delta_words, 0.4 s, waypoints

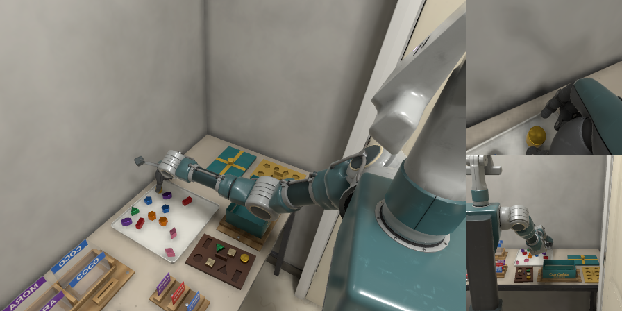R -254 785 793, -30 95 -4, -13 0 99, 26, tips 15 18 124, 16 75 126, 6 44 74, -10 40 66, -21 39 59. Base. Camera 1628, 2 63 78, 100 -4 0

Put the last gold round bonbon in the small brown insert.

R down 4 tipaway 0 close 1t500502500i500498500m500500500r500500500l500500500 B500500500
